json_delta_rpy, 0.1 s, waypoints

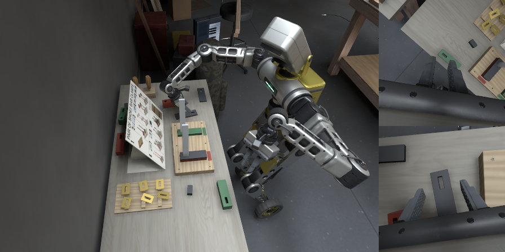R 436 -270 71, -56 0 -83, -1 100 1, 66. L 385 358 330, 40 14 -91, 34 -94 0, 24. Base. Camera 726 796 1102, -18 -65 -74, -96 28 -1

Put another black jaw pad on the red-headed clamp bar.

{"right": {"position": {"x": 14.9, "y": -3.0, "z": -4.1}, "rotation": {"roll": -0.4, "pitch": 1.0, "yaw": 0.5}}, "left": {"position": {"x": -0.5, "y": 0.0, "z": 0.0}, "rotation": {"roll": -0.2, "pitch": 0.2, "yaw": -0.2}}, "base": {"forward": 0.2, "left": 0.0, "turn_left": 0.0}}
